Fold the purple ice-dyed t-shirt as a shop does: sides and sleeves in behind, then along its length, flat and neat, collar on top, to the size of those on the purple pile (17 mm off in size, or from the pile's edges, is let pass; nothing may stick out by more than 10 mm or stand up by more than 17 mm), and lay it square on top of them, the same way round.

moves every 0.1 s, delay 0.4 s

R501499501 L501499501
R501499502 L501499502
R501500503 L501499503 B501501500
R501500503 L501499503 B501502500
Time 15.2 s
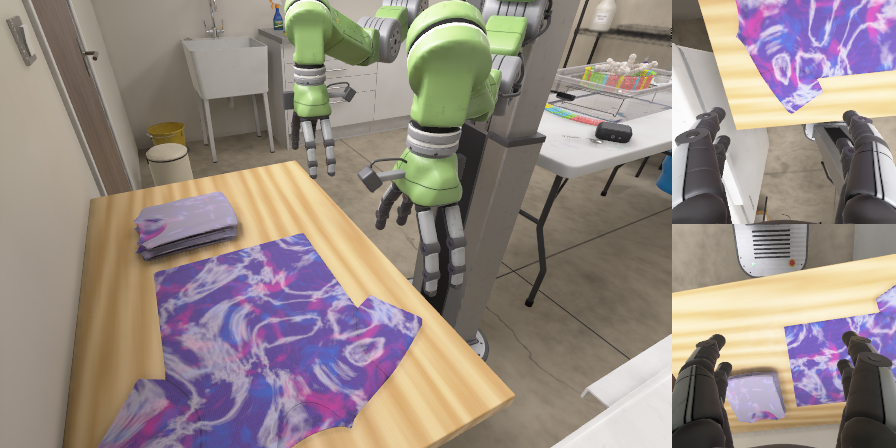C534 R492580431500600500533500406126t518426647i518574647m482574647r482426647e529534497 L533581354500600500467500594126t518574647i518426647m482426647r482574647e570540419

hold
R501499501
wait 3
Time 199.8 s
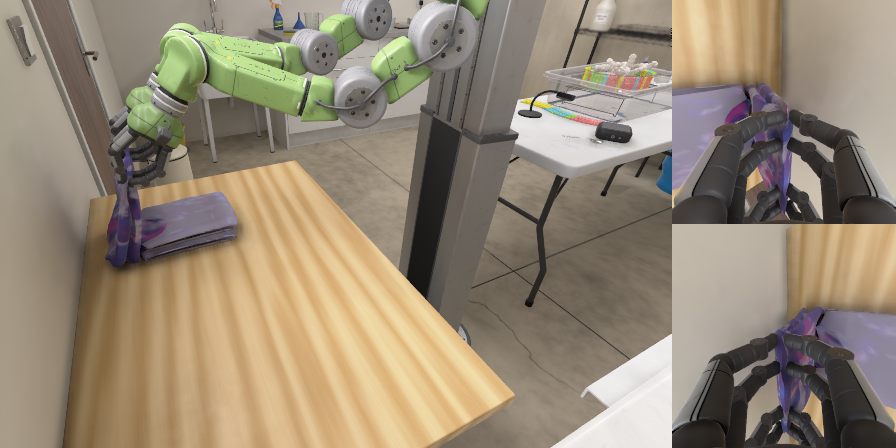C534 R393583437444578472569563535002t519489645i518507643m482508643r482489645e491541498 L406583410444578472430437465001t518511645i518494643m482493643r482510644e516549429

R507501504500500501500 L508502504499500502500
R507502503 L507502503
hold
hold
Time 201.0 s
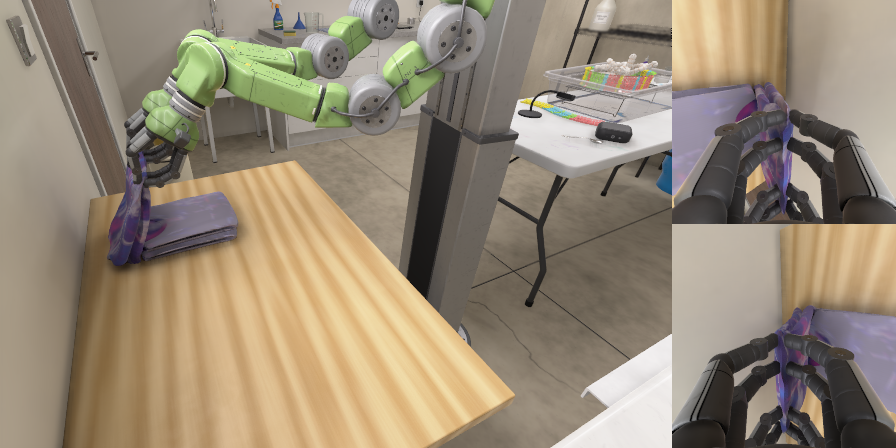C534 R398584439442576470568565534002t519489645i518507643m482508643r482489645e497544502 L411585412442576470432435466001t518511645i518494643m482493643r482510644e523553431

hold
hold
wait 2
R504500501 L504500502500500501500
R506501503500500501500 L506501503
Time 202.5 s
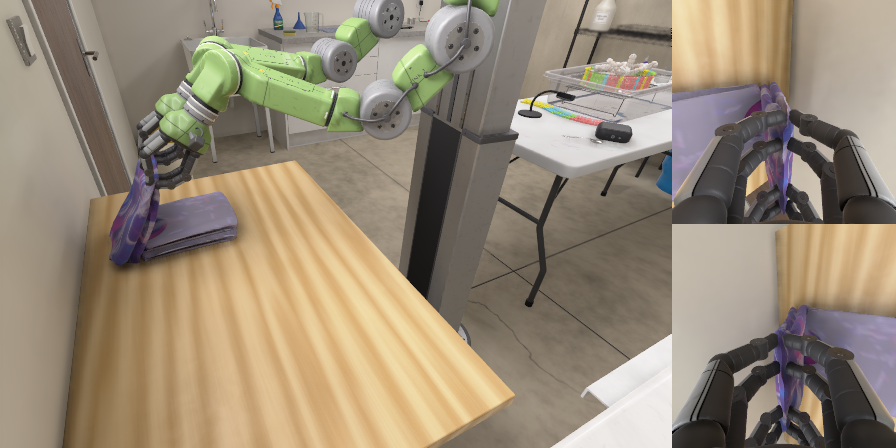C534 R402586441440574469566568533002t519489645i518507643m482508643r482489645e502547506 L416587415440574469434432467001t518511645i518494643m482493643r482510644e529555431

R511507505499500503500 L511508505499500502500
R511509505 L512509505499500502500
R511509505499500502500 L511509505499500503500
R511510505499500503500 L511511505499500503500
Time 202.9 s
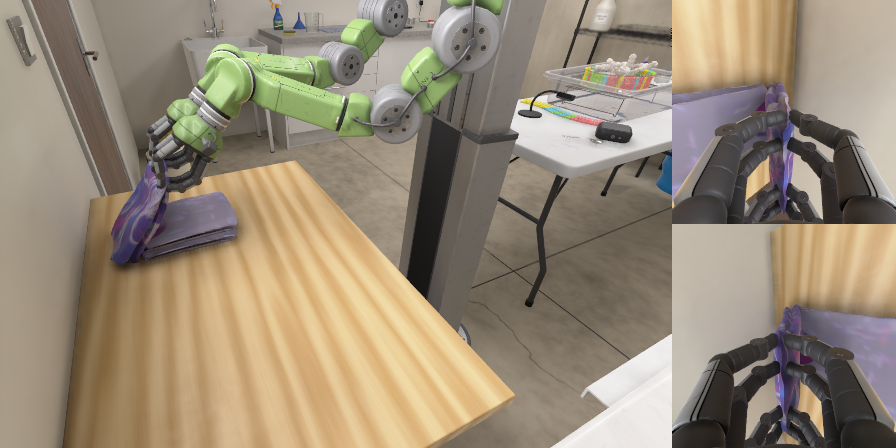C534 R406589443438571468564570532002t519489645i518507643m482508643r482489645e507549509 L420590417438572468436430468001t518511645i518494643m482493643r482510644e534557432

R511511505499500503500 L510510505499500503500
R511511505499500503500 L511511505499500502500
R510510505499500503500 L511511505499500502500
R510511505499499503500 L511512505499500503500
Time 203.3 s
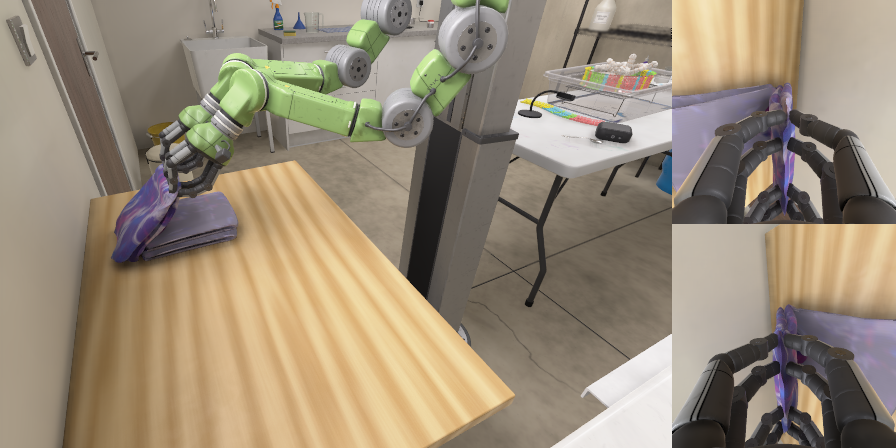C534 R410593446436569467562572531002t519489645i518506643m482508643r482489645e512552512 L424594419435569467438428469001t518511645i518494643m482493643r482510644e540559432

R510512505498500503500 L510511505499500503500
R510511505498500503500 L510511505499500503500
R510511504499500503500 L509511504498500503500
R509512504499500503500 L509511504498500503500
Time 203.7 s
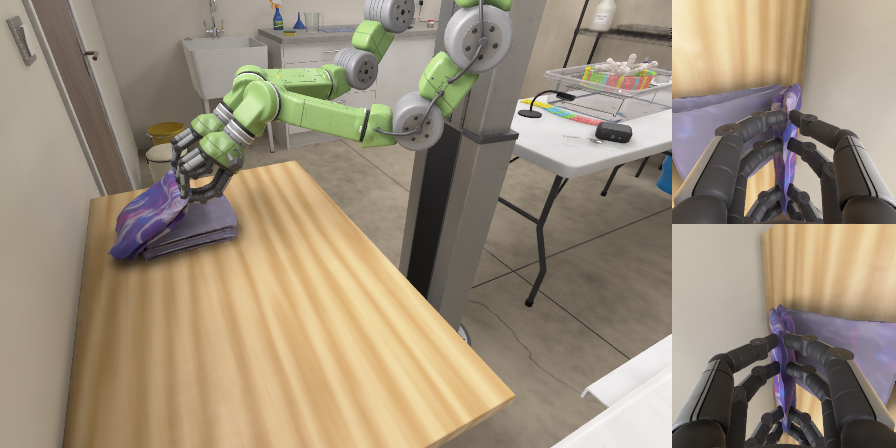C534 R414598448433566466559575530002t519489645i518506643m482508643r482489645e517554516 L428599421433567466440425470001t518511645i518494643m482493643r482510645e545561432

R509512504499500503500 L509511504499500503500
R509512505498500503500 L510512504499500503500
R509510504498500503500 L509511505499500503500
R510510504 L509511505499500502500
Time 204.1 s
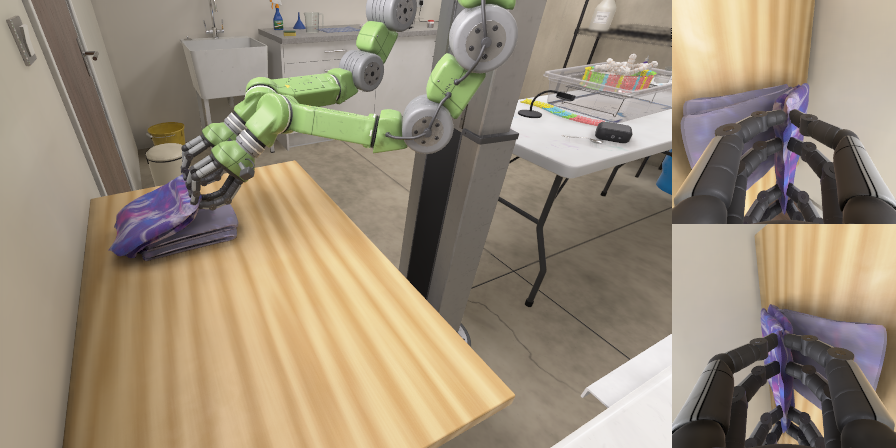C534 R418603449431563465556578529002t519489645i518506643m482508643r482489645e521556519 L431603423431563465444422472001t518511645i518494643m482493643r482510645e550562432

R509509504499499502500 L509510504499500502500
R509509504499499502500 L509509504499500502500
R509508504499500502500 L509508504499500502500
R508507504499500502500 L508507504
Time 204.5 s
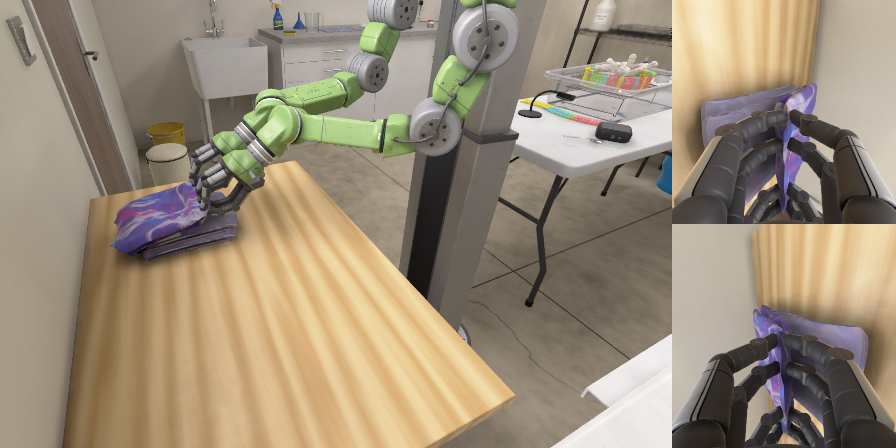C534 R421608451428560464553580526002t519489645i518506643m482508643r482489646e525557522 L435608424428560464446420473001t518511645i518494643m482493643r482510645e554563431

R508507504 L508506503
R508505504500500501500 L508505503500500501500
R508504504 L508504504
R508503504 L508503504
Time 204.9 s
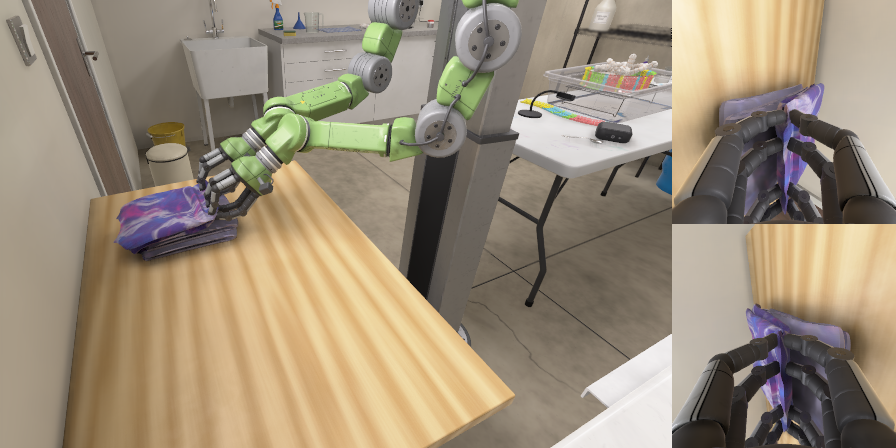C534 R425611452427558463551582526002t519489645i518506643m482508643r482489646e528558524 L438612426427558463448418474001t518511645i518494643m482493643r482510645e557564431

R507502503 L507503503
R505502502 L505502502500500499500
hold
L502501500
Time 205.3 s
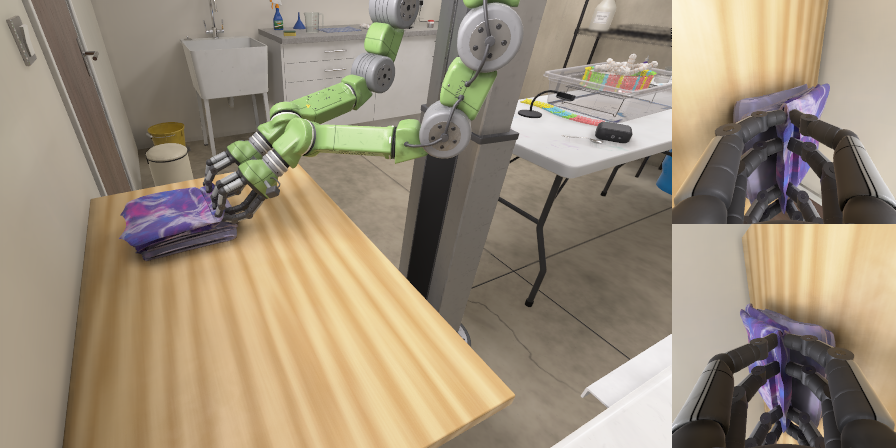C534 R427614454427557462551582526002t519489645i518506643m482508643r482489646e530559526 L441614427426557463449418474001t518511645i518494643m482493643r482510645e559564430

hold
hold
hold
R500499500500500500500
hold
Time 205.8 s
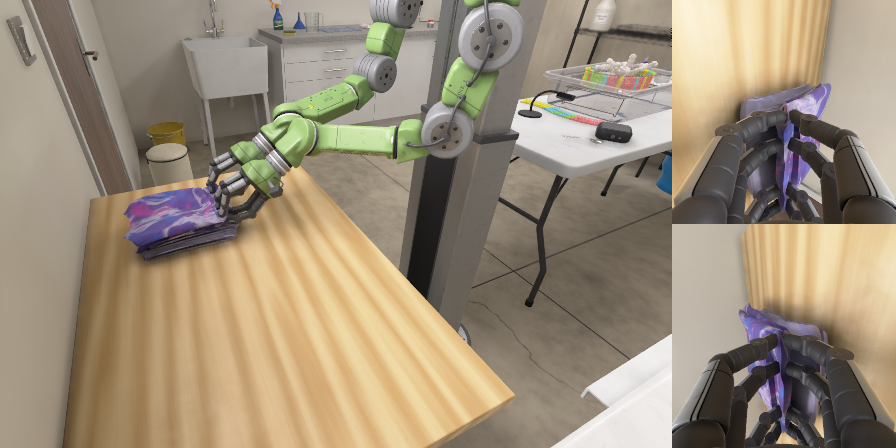C534 R429614455427557463551582526002t519489645i518506643m482508643r482489646e531559527 L442615428427558463449418474001t518511645i518494643m482493643r482510645e560564430

hold
R501500500
hold
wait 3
R501498500501500499500 L501498500
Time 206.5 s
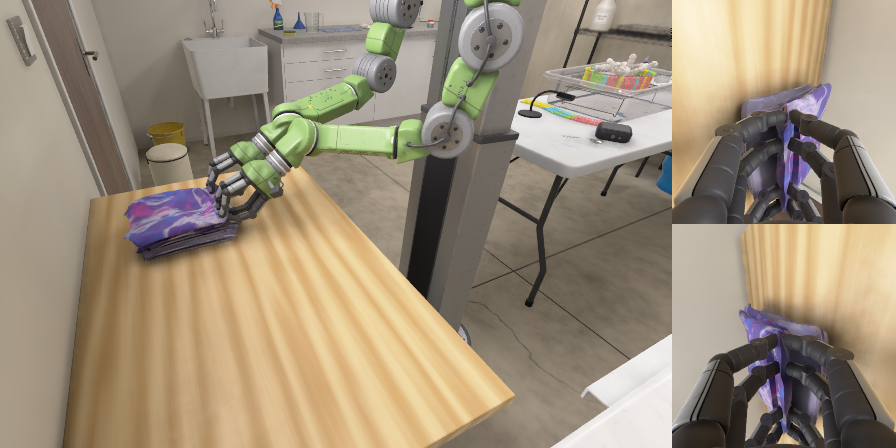C534 R429615455427557463551582526002t519489645i518506643m482508643r482489646e531559527 L442615428427558463448418474001t518511645i518494643m482493643r482510645e561564430

R501496500501500498500 L501496500501500499500
R501495500501500498500 L501495500501500498500
R502496501501500498500 L501495501501500498500
R503496501501500498500 L503496502501500498500
R505497502 L505497502501499498500
R506498503 L506499502
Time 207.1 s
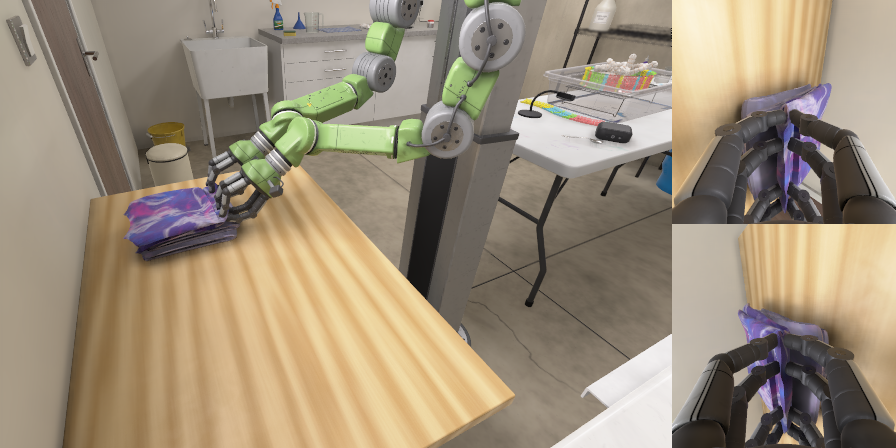C534 R429614455428559463553581526002t519489645i518506643m482508643r482489646e531558527 L442614428428559464447419473001t518511645i518494643m482493643r482510645e561564430

R506500503 L506500503
R506501503500500500500 L506501503
R506501502 L506501502
R505501502 L505502502
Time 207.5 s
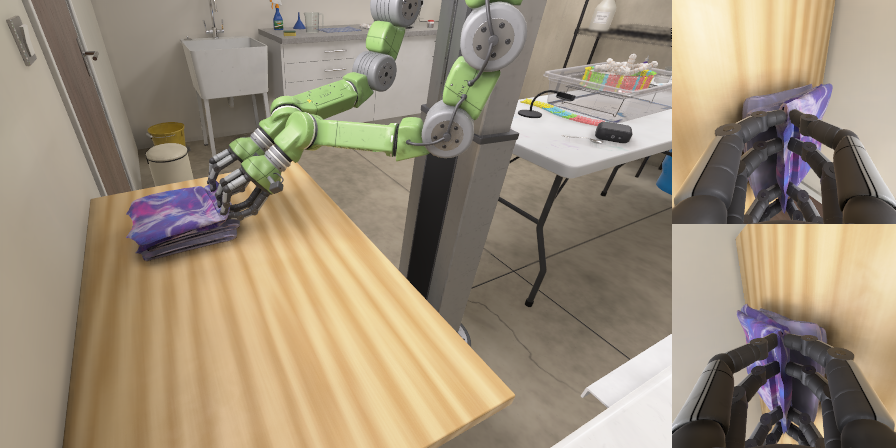C534 R430613455429561464555579527002t519489645i518506643m482508643r482489646e531558527 L443613429430561464445421472001t518511645i518494643m482493643r482510645e561564430

R504501502 L504501502
R502501501
L501500500
hold
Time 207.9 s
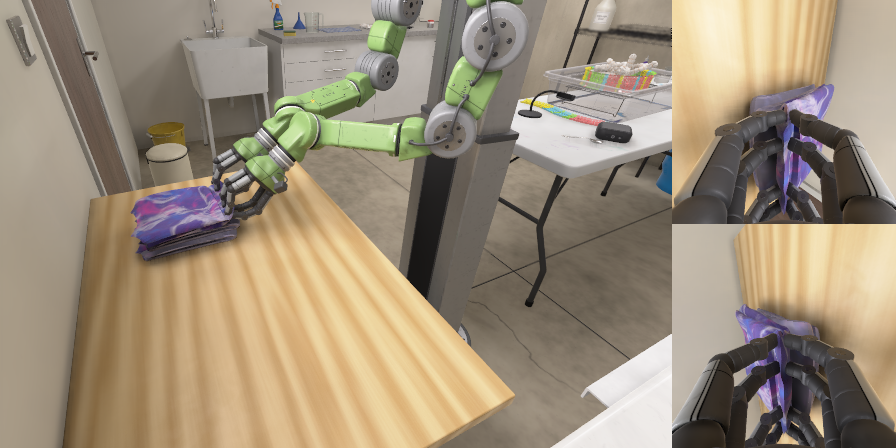C534 R432613456430561464555579527002t519489645i518506643m482508643r482489646e533558528 L445614430430562464445421472001t518511645i518494643m482493643r482510645e562564430

hold
hold
hold
hold
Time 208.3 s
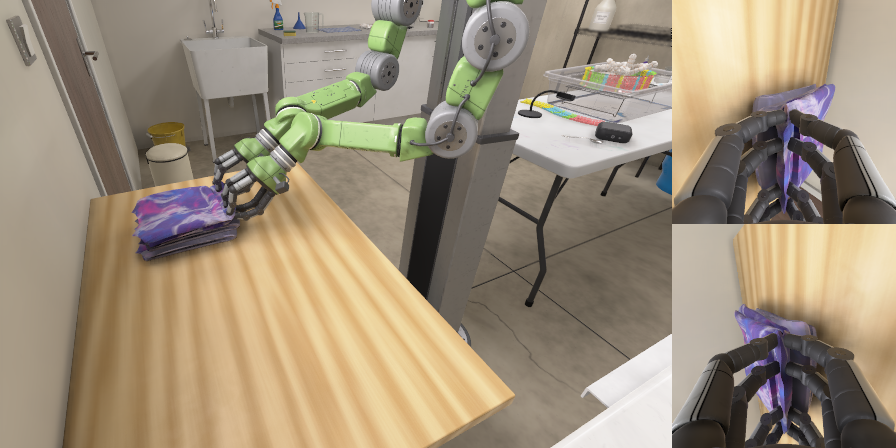C534 R432614457430561464555579527002t519489645i518506643m482508643r482489646e533558529 L446614430430562464445421472001t518511645i518494643m482493643r482510645e562564429

Rt500521489i500474484m500472484r500532480 L501499500t500478488i500526484m500528483r500469481
R500498500t500511495i500487494m500486494r500518491 L501498500t500488495i500513494m500514494r500483492
R500497500t500497500i500506502m500504501r500499499 L500497500t500503500i500494502m500495501r500502500
R499496499t500495502i500511504m500509503r500494501 L499497499t500505501i500489504m500491503r500506502
R499496499t500489502i500517504m500516503r500488501 L498496499t500512501i500482503m500484502r500513501
R498496499t500493502i500512503m500512503r500491502 L498496499t500506502i500489503m500489503r500509502
R499496500t500492500i500510500m500510501r500491500 L499496499t500507501i500491501m500490501r500509501
R500496500t500499500i500502500m500502500r500498500 L501496500t500502500i500497500m500497500r500503500
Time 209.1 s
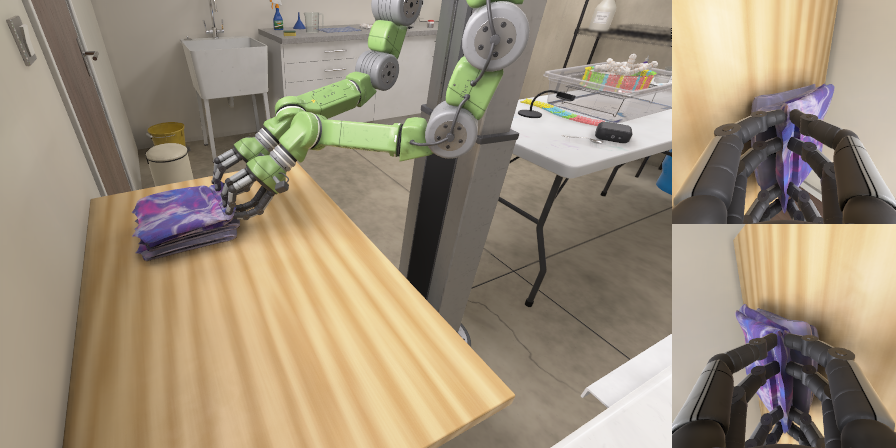C534 R432613456430561464555579527006t519487645i518509644m482510644r482488646e533558529 L446614430430562464445421472004t518513645i518492644m482491645r482511645e562564429

R503497501t500495500i500504500m500504500r500495500 L503496501t500506500i500494500m500495500r500505500
R505497502t500498500i500502500m500501500r500498500 L505497502t500501500i500499500m500500499r500501500
R507498503t500495500i500504500m500504500r500495500 L507498503t500505500i500495500m500496500r500505500
R509498504t500499500i500502500m500501500r500498500 L509498504t500502500i500498500m500498500r500502500
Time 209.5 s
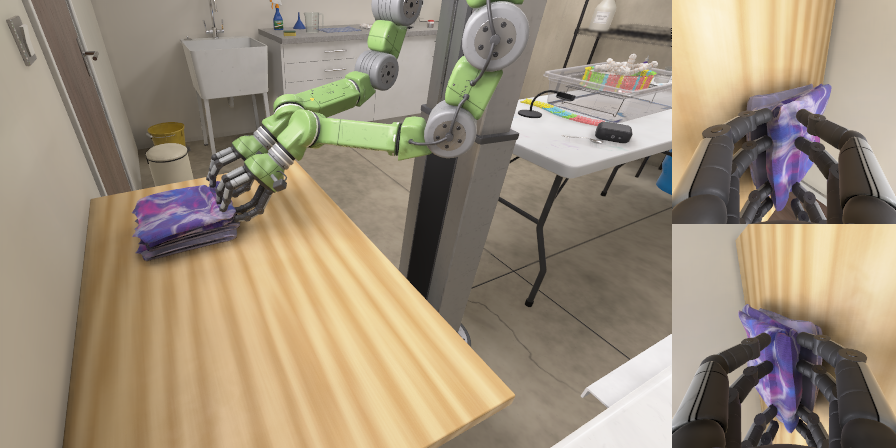C534 R431612456430561464555579527030t519477647i518523647m482523647r482478647e533558528 L445612429430562464445421472027t518522647i518478647m482477647r482522647e562564430

R511498505t500496500i500504500m500504500r500496500 L510498505t500505500i500495500m500495500r500505500
R512498506t500499500i500502500m500502500r500498500 L511498506t500501500i500498500m500498500r500502500
R511497505501500499500t500496500i500504500m500504500r500496500 L512497506500500499500t500504500i500496500m500496500r500504500
R511496505501500498500t500499500i500502500m500502500r500498500 L512496505501500498500t500501500i500498500m500498500r500502500
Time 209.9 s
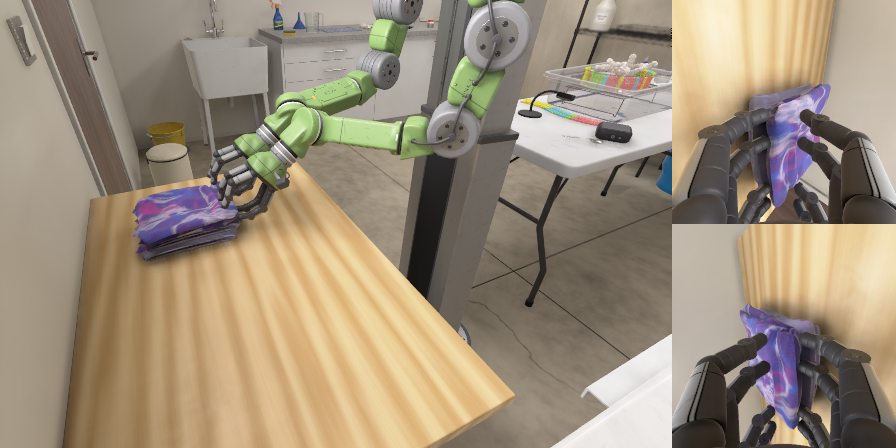C534 R433611457430561464555579527036t519474647i518526647m482526647r482474647e534557529 L447611430430562464445421472035t518526647i518474647m482475647r482526647e563563429

R510492505501500497500t500496500i500504500m500505500r500495500 L510493505502500497500t500504500i500496500m500495500r500504500
R510490505502500496500t500498500i500502500m500502500r500498500 L509490505502500496500t500501500i500498500m500498500r500502500
R508486503503500495500t500495500i500505500m500505500r500495500 L508485504502500495500t500505500i500495500m500495500r500505500
R506483502503500494500t500498500i500502500m500501500r500499500 L506483502503500494500t500502500i500498500m500498500r500502500
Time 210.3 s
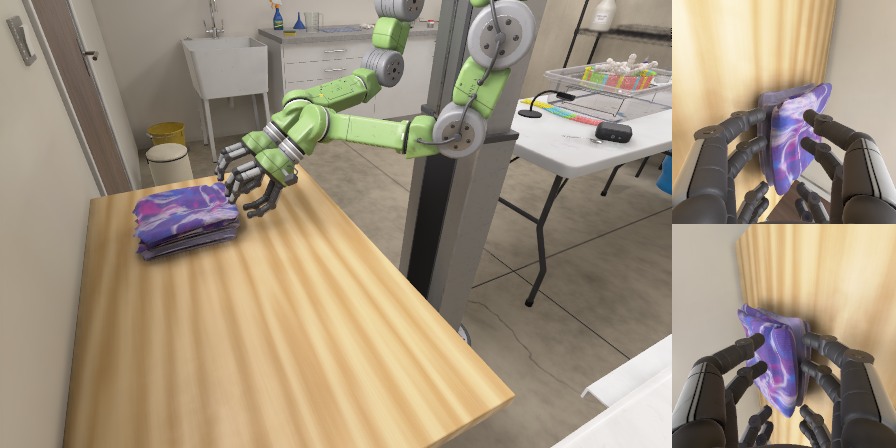C534 R438610459430562465555578528042t519471647i518529647m482529647r482471647e537556532 L451610433430562464445422472043t518529647i518471647m482471647r482529647e566563428

R503480501503500493500t500494500i500506500m500506500r500494500 L503480501503500493500t500506500i500494500m500494500r500506500
R501478500503500493500t500498500i500502500m500502500r500498500 L501478501503500493500t500502500i500498500m500498500r500502500
R500477500503500493500t500494500i500507500m500507500r500493500 L499477500503500493500t500506500i500493500m500493500r500507500
R499478500504500494500t500499500i500502500m500502500r500498500 L498478498503500494500t500502500i500498500m500498500r500502500
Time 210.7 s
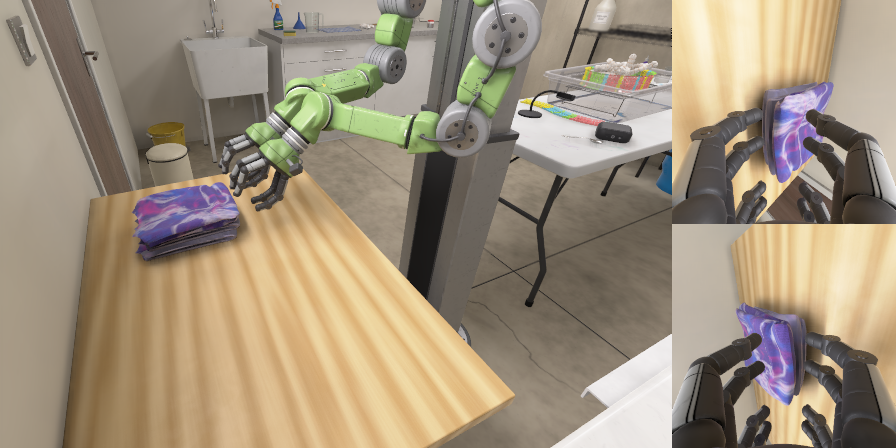C534 R441606461434567466560574530050t519467647i518533647m482533647r482467647e539554534 L455606435434567466440426470050t518533647i518467647m482467647r482533647e567562427

R497480499503500495500t500494500i500507500m500507500r500493500 L497479498503500495500t500507500i500493500m500493500r500507500
R496482498503500495500t500498500i500502500m500502500r500498500 L497482498503500495500t500502500i500498500m500498500r500502500
R496485498502500496500t500493500i500507500m500507500r500493500 L496485498502500496500t500507500i500493500m500493500r500507500
R497488498501500497500 L497489498501500497500
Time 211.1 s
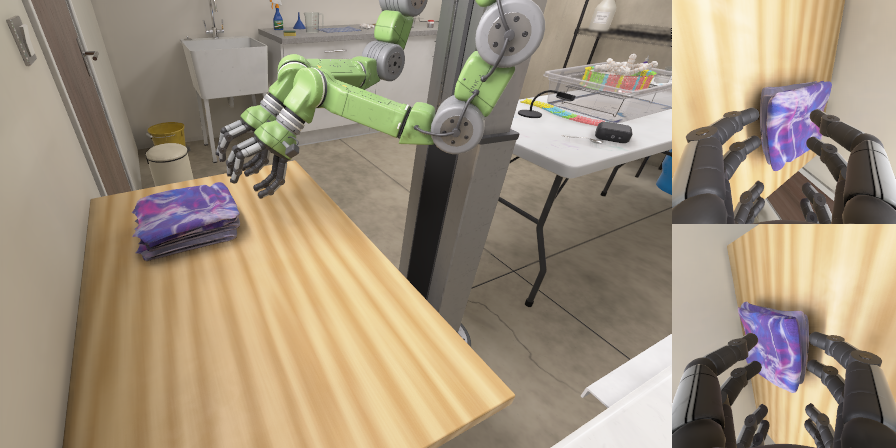C534 R442597461441575469567566533059t519462647i518537647m482537647r482463647e537552532 L455597435441575470433434466059t518538647i518463647m482463647r482537647e565561428

R498493499 L499494499
L500497500
hold
hold
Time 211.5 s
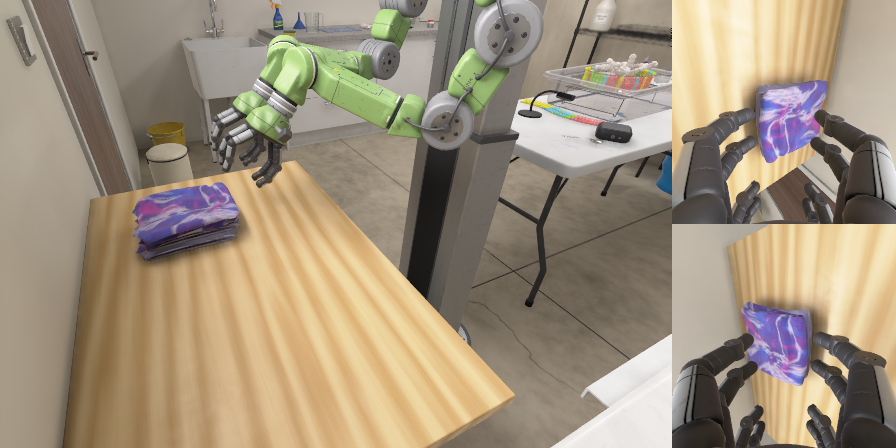C534 R440590461446579472571561536069t519457647i518542647m482542647r482458647e533550528 L453591434446579473429439464070t518543647i518458647m482458647r482542647e560560430

hold
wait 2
L500500500
hold
L501500500
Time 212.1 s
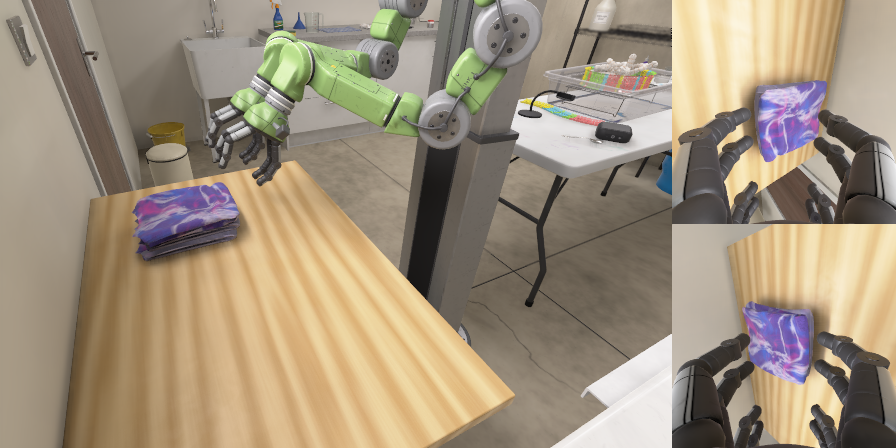C534 R440589460446580472571560536074t519455647i518545647m482545647r482455647e532550527 L453590434446580473429440464075t518546647i518455647m482455647r482545647e558559431

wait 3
R501499500e500498500 Le498505501
Re500500500 Le497508501
Re499505499 L501499501e497509501
Re499508499 Le497509501
Re498510499 Le496511501
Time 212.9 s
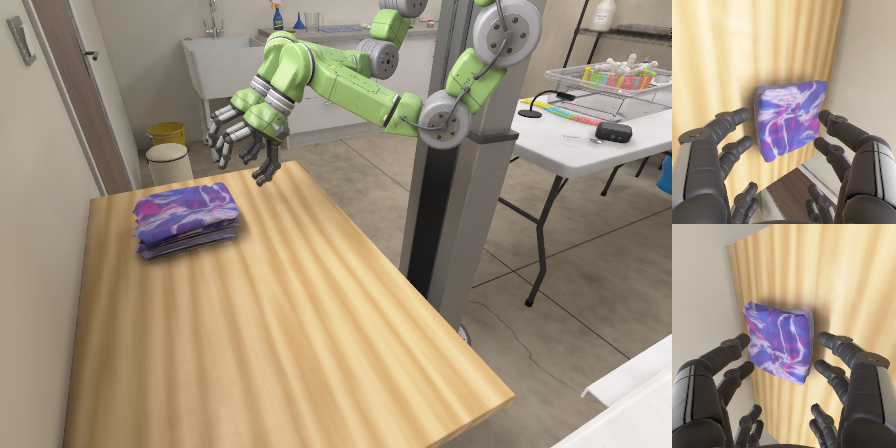C534 R440589460446580472571560536074t519455647i518545647m482545647r482455647e532550527 L453590434446580473429440464075t518546647i518455647m482455647r482545647e558560431

Re498512498 L501499500e495513502
Re498512498 Le494514502
R501498500e497512497 Le494513502
Re497511497 Le494511502
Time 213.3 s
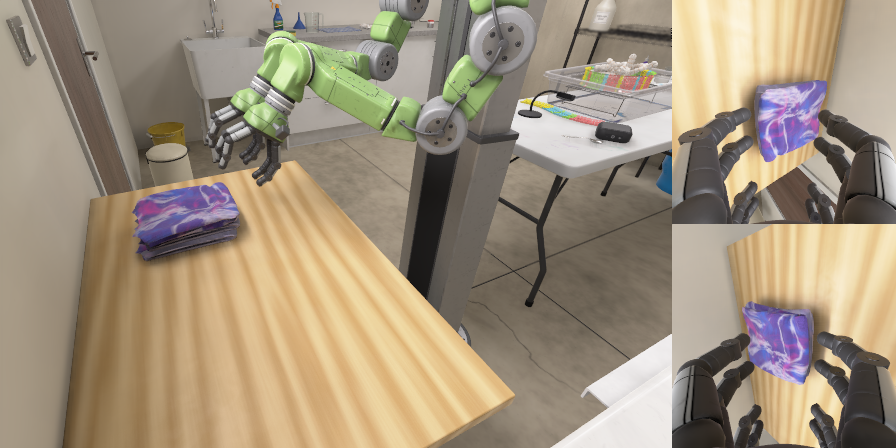C534 R440589460446580472571560536074t519455647i518545647m482545647r482455647e531551527 L453590434446580473429440464075t518546647i518455647m482455647r482545647e557563431

Re497510498 Le495510502
Re497508498 Le495509502
Re498507498 L501499500e496508502
Re498506498 Le496507502
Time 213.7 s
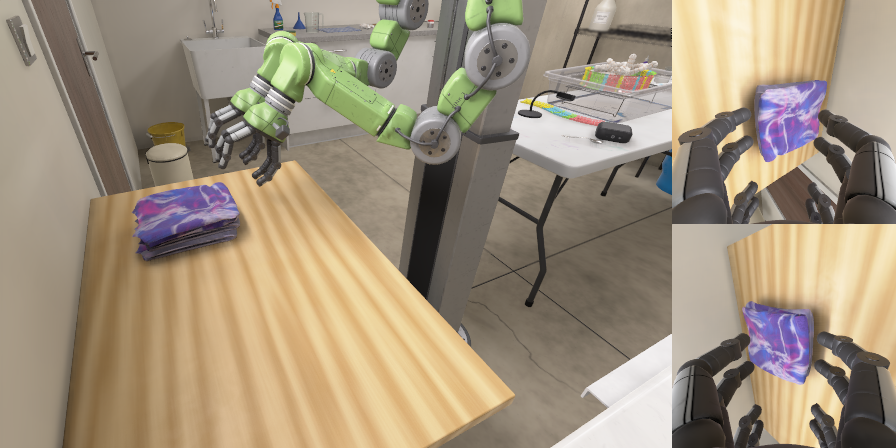C534 R440589460446580472571560536074t519455647i518545647m482545647r482455647e531556527 L453590434446580473429440464075t518546647i518455647m482455647r482545647e555569431

Re498506498 Le496506501
Re498505498 Le497505501
Re498504499 Le497504501
Re499503499 Le498504501
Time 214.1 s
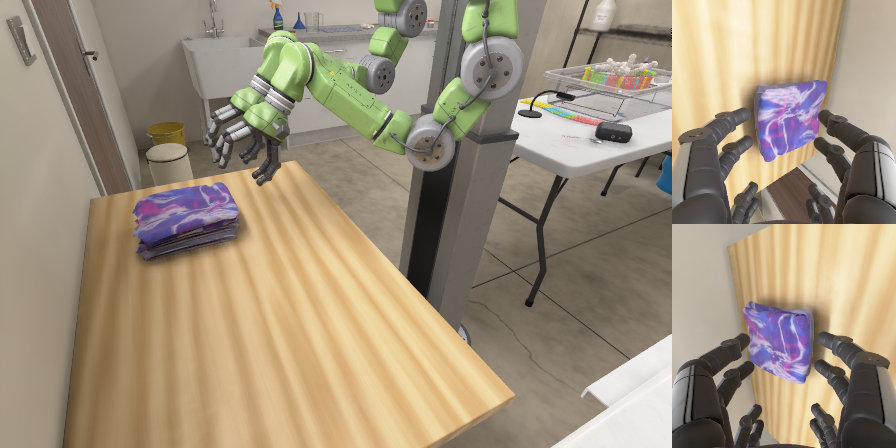C534 R440589460446580472571560536074t519455647i518545647m482545647r482455647e530560526 L453590434446580473429440464075t518546647i518455647m482455647r482545647e554573432

Re499503499 Le498503501
Re499503499 Le498503501
Re499503499 Le498503501
Re499503499 Le498503501
